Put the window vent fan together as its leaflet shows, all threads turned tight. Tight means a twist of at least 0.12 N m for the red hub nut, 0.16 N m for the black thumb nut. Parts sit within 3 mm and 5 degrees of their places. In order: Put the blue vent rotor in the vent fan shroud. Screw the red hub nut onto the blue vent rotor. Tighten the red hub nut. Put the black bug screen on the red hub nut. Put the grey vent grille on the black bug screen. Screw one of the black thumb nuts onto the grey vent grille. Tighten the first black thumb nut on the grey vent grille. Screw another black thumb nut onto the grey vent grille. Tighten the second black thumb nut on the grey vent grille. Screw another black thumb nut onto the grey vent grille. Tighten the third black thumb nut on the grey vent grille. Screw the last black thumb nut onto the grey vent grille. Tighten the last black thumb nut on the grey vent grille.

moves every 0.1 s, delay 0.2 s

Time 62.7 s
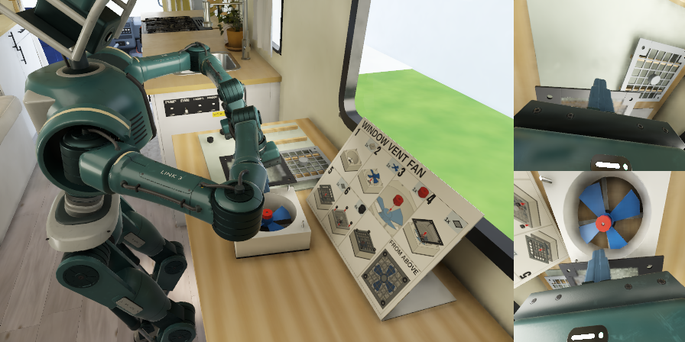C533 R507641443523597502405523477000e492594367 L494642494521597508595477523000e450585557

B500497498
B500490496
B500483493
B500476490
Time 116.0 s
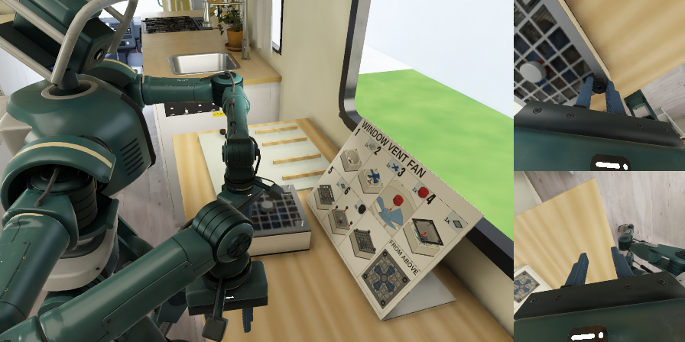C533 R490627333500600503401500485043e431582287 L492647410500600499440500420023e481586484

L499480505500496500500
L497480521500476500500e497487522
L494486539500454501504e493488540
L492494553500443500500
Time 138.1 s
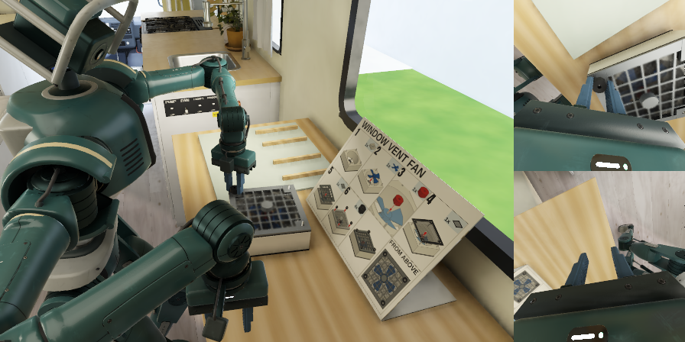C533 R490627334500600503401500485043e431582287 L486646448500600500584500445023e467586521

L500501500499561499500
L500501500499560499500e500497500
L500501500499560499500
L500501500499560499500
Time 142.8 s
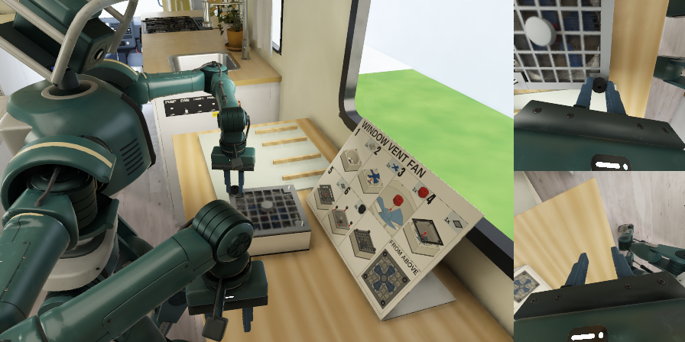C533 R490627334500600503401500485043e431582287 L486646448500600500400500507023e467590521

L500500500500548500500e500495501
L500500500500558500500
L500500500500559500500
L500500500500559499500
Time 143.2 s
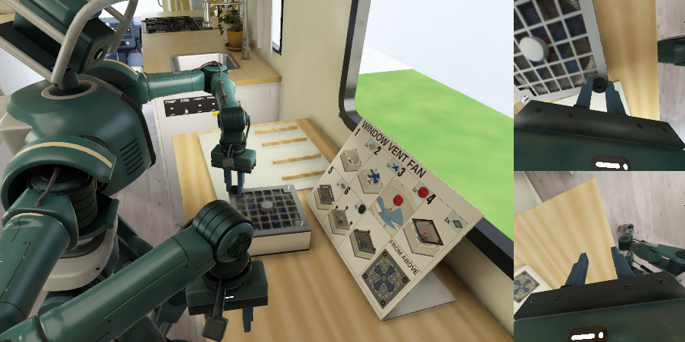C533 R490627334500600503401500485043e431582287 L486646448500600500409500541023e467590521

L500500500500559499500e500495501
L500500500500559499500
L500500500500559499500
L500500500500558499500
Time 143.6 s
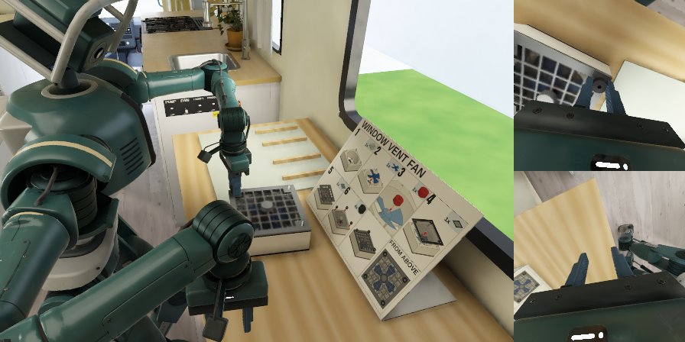C533 R490627334500600503401500485043e431582287 L486646448500600500462500592023e467588521

L500500500500558499500e500496500
L500500500500558499500
L500500500500559500500
L500500500500559500500
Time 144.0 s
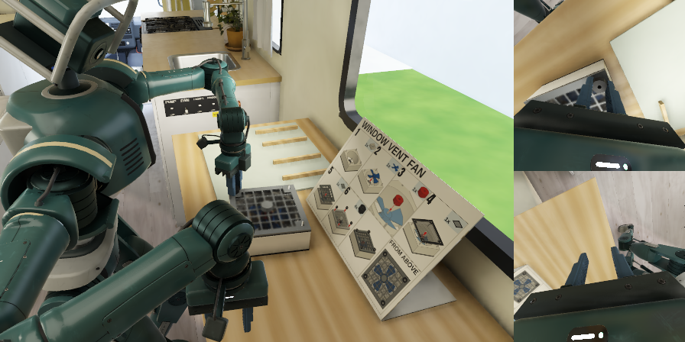C533 R490627334500600503401500485043e431582287 L486646448500600500555500583023e467587521

L500500500500559499500e500496500
L500500500500559499500
L500500500500559499500
L500500500500559499500
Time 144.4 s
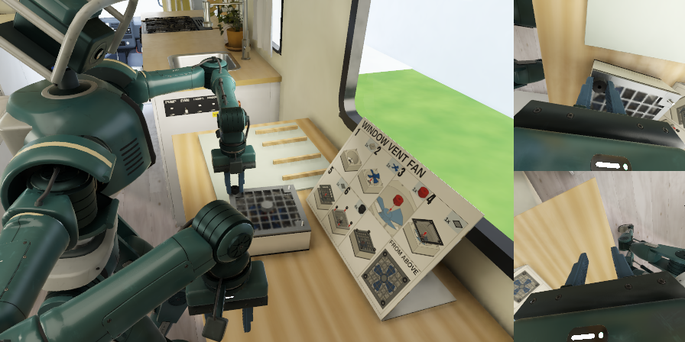C533 R490627334500600503401500485043e431582287 L486646448500600500598500522023e467586521

L500500500500558499500e500497500
L500500500500559499500
L500500500500559499500
L500500500499559499500
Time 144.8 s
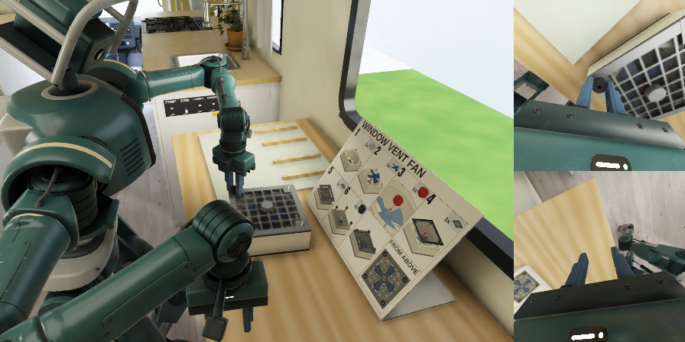C533 R490627334500600503401500485043e431582287 L486646448500600499572500431023e467586521

L500500500499558499500e500497501
L500500500499558499500
L500500500499559499500
L500500500499559499500
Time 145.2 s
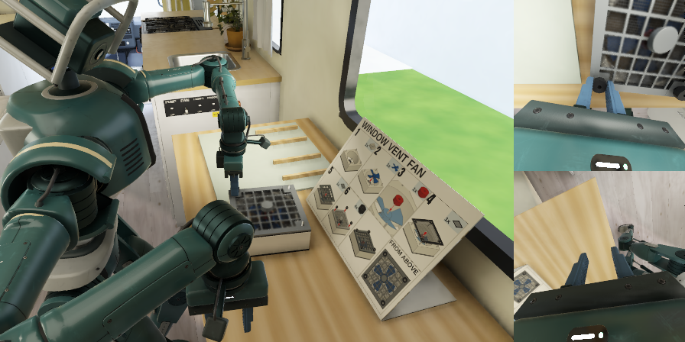C533 R490627334500600503401500485043e431582287 L486646448499600500494500400023e468585521

L500501500499555500500e499497501
L500500500499540500500
L500500500499522500512
L500500500499510500500
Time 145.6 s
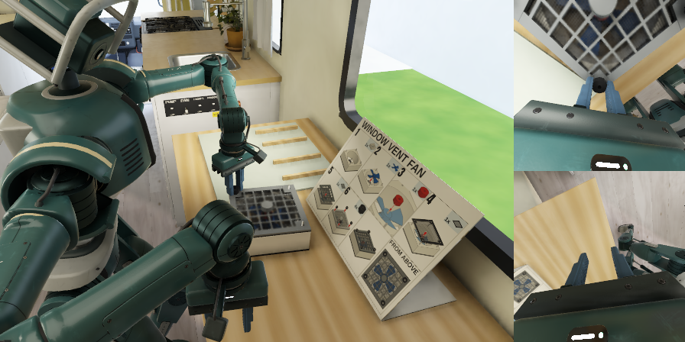C533 R490627334500600503401500485043e431582287 L486646448500600500427500432023e468584520

hold
hold
hold
hold
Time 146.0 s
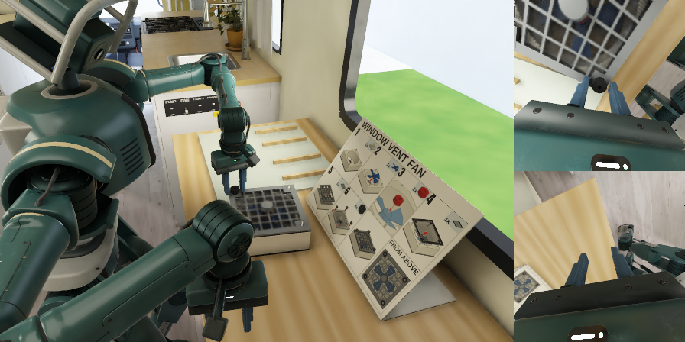C533 R490627334500600503401500485043e431582287 L486646448500600500410500457035e468584521

L500500500500475500500
L500500500500451500500
L500501500500441501500
L500501500500440501500e500501500
L500500500500441500500
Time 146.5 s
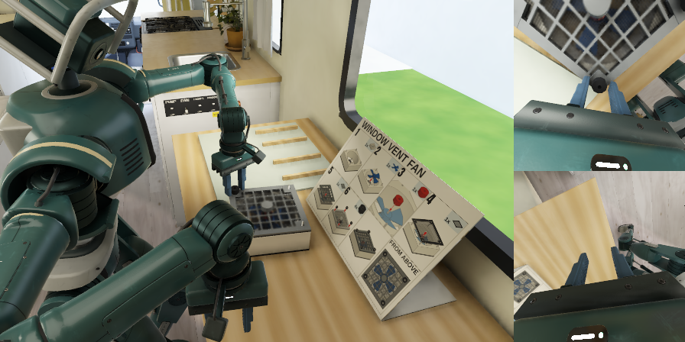C533 R490627334500600503401500485043e431582287 L486646448500600499430499428035e467585521

L500499499500441500500
L500500500500441500500e500500500
L501500500500440500500
L500500500500441501500
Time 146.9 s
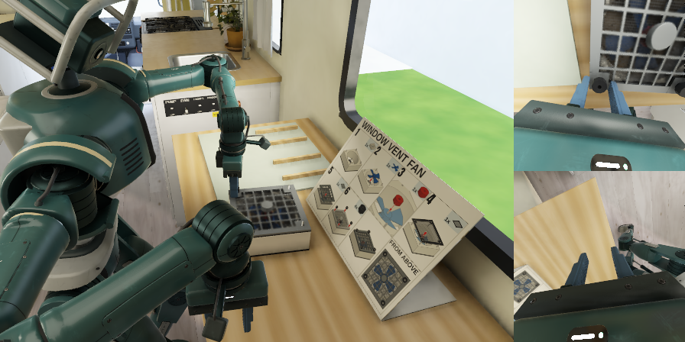C533 R490627334500600503401500485043e431582287 L485646448500600499511499401035e467586521

L500500500500441501500
L500500500500440501500e501499498
L500500500500441501500
L500500500500441500500
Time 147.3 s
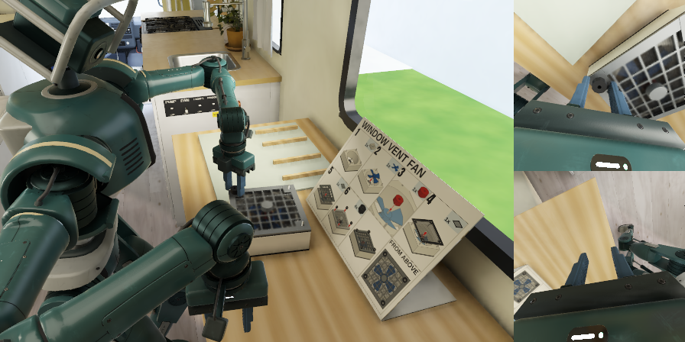C533 R490627334500600503401500485043e431582287 L486646448500600499584499446035e467586521

L500500500500440500500
L500500500500440501500
L500500500500441501500e501500498
L500500500500441500500
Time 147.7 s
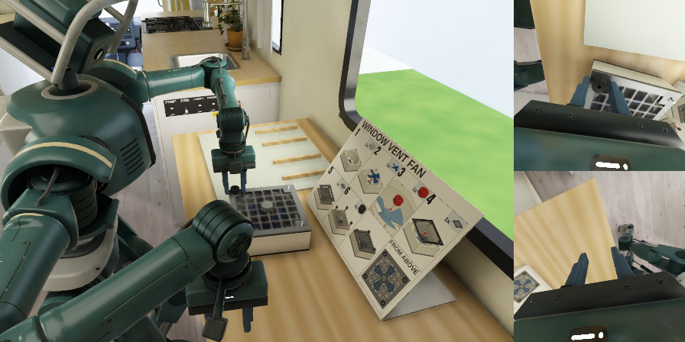C533 R490627334500600503401500485043e431582287 L486646448501600499598499520035e467587521

L500500500500441500500
L500500500500441501500
L500500500500441501500e500502500
L500500500500440500500
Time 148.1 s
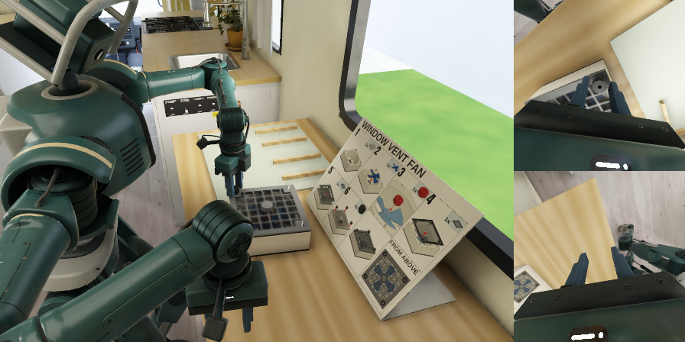C533 R490627334500600503401500485043e431582287 L486646448501600500537500593035e467588521

L500500500500440500500
L500500500500441500500e500502500
L500500500500441500500
L500500500500441500500
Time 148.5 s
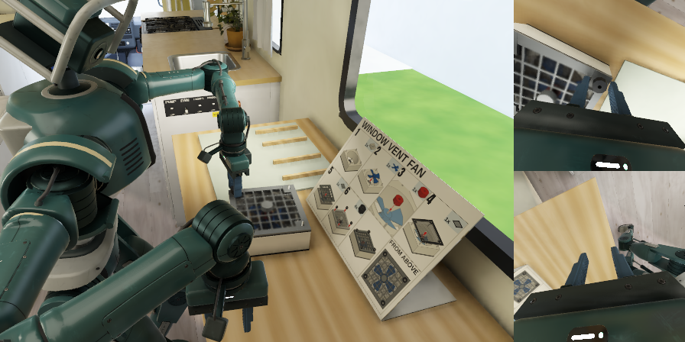C533 R490627334500600503401500485043e431582287 L486646448500600500452500588035e467589521

L500500500500445500486e499503502
L500500500500465500500
L499500500500487500500
L500501500499498500494
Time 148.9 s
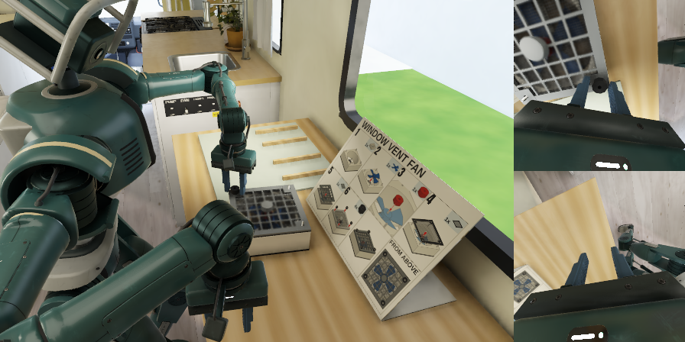C533 R490627334500600503401500485043e431582287 L486646448500600500402500521030e467590521

hold
hold
L500501500500524500500
L500501500500547500500
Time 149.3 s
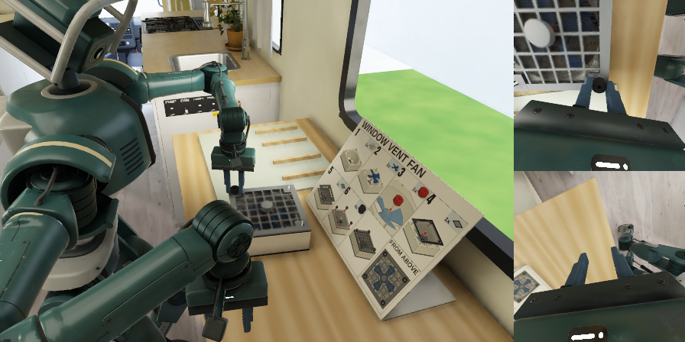C533 R490627334500600503401500485043e431582287 L486646448500600499400500509024e467590521

L500501500501557500500e502494498
L500501500500557499500
L500501500500557499500
L500501500500557500500
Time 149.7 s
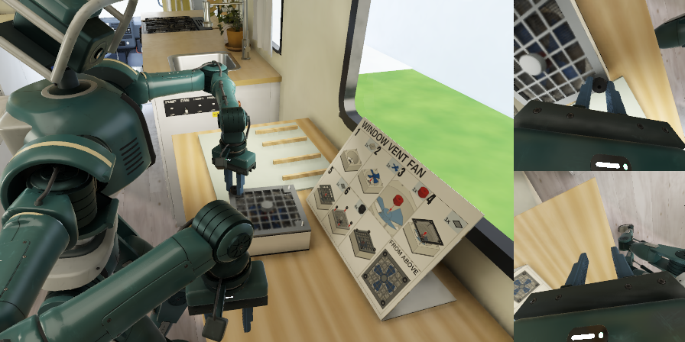C533 R490627334500600503401500485043e431582287 L486646448500600500420500560024e467589521

L500501500500557500500
L500501500500557499500e500494501
L500501500500557499500
L500501500500557500500
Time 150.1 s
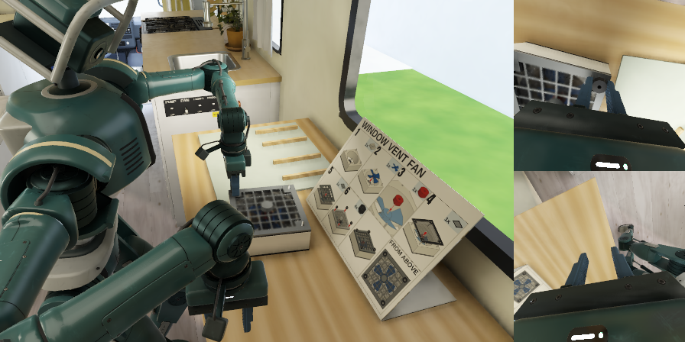C533 R490627334500600503401500485043e431582287 L486646448500600500491500600024e467589521

L500501500500557500500
L500501500500557500500
L500501500500557499500e500495500
L500501500500557499500
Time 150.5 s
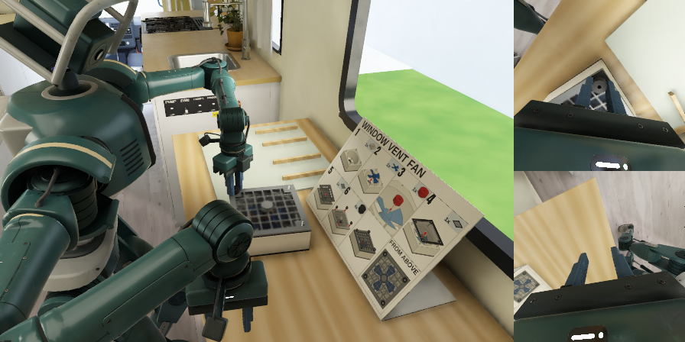C533 R490627334500600503401500485043e431582287 L486646448500600500569500572024e467587521

L500501500500557499500
L500501500500557500500
L500501500500557499500
L500501500500557499500
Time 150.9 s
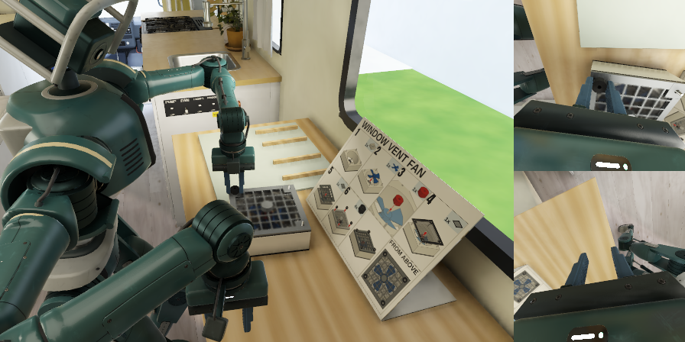C533 R490627334500600503401500485043e431582287 L486646448501600499600500507024e467586521

L500501500500557499500e501495498
L500501500500557499500
L500501500500558499500
L500501500500555499500
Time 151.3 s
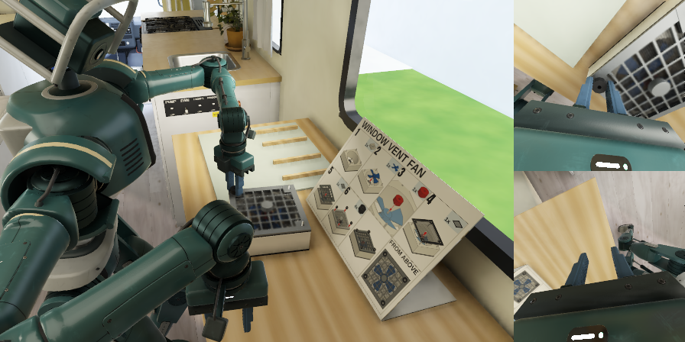C533 R490627334500600503401500485043e431582287 L486646448500600499563499423024e467585521

L500501500500545499500
L500501500500534500500
L500501500500519500500
L500501500500507500500
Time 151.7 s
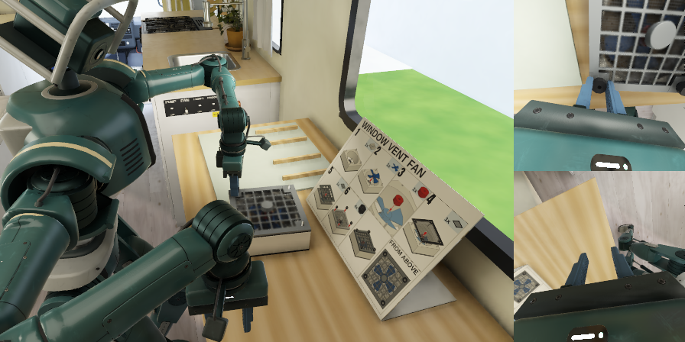C533 R490627334500600503401500485043e431582287 L486646448500600499491499400024e467585521

hold
hold
L500500499500501500516
L499499499
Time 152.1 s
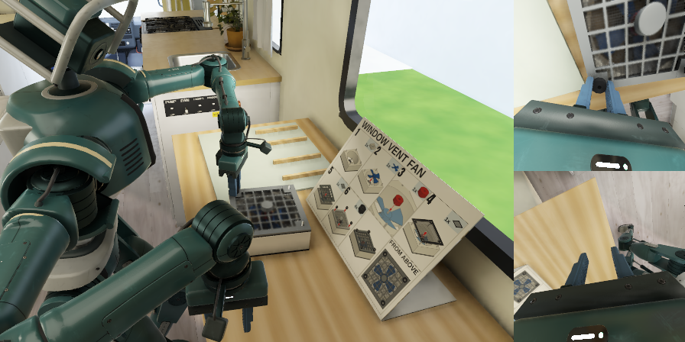C533 R490627334500600503401500485043e431582287 L486646448500600499475499403023e467585521

L500491501
L500482505500496500500
L500482519500476500500e488488516
L500487534500454500503e478489527
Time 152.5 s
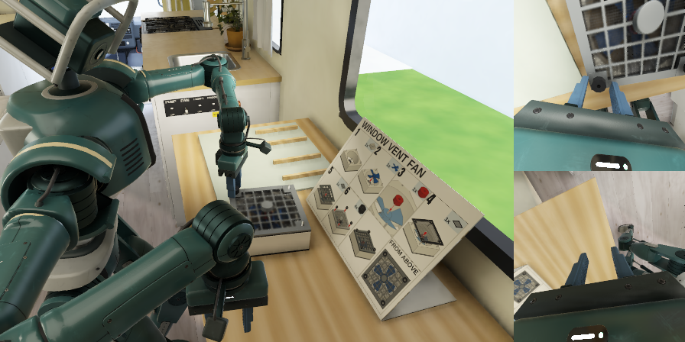C533 R490627334500600503401500485043e431582287 L485646448499600499474499403039e467585521

L500496547500443500500e468495536
L499504554500442500500
L499507556500442500500
L499508557500442500500
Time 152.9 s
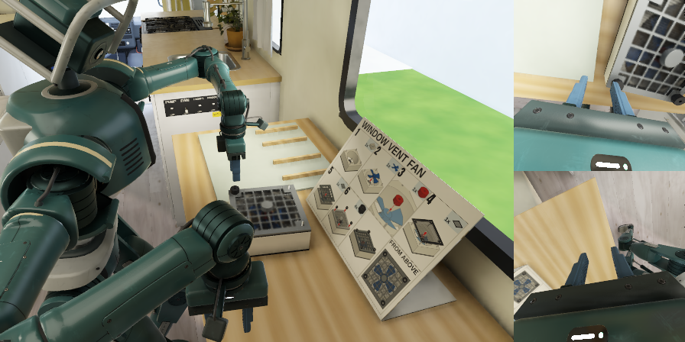C533 R490627334500600503401500485043e431582287 L485640461500600499530499405042e458581532

L499508557501442501500
L500508557501442501500e458501522
L500507557501442500500
L500507557500442500500
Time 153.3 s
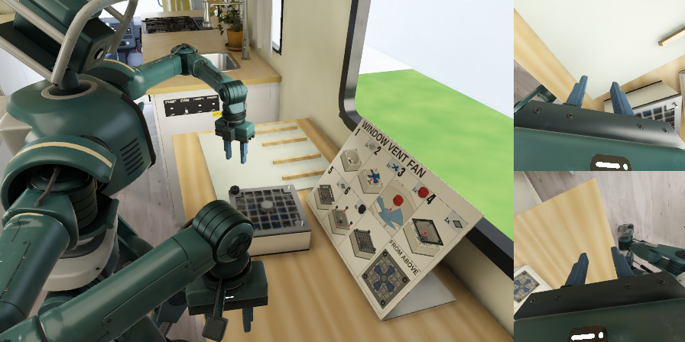C533 R490627334500600503401500485043e431582287 L485643486501600499592499462042e439584546

L499508557500443500500
L499508557500443500500
L499508557500442501500
L500507557500442501500
